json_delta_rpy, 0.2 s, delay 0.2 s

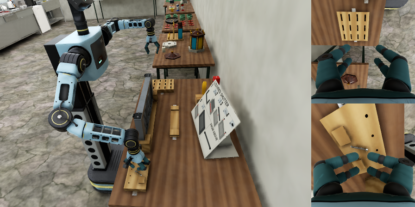R 355 -445 52, 0 2 -100, -93 38 0, 15, tips 19 -16 109, 19 16 109, -19 16 109, -19 -16 109. L 365 460 329, 1 1 -100, -100 -1 -1, 57, tips 18 36 131, 19 -37 131, -19 -36 131, -19 36 131. Base. Camera 562 -1030 892, -11 80 -59, 99 9 -8

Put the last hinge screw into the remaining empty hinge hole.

{"right": {"position": {"x": -2.7, "y": 0.0, "z": -0.3}, "rotation": {"roll": 0.2, "pitch": -0.2, "yaw": 8.2}}}
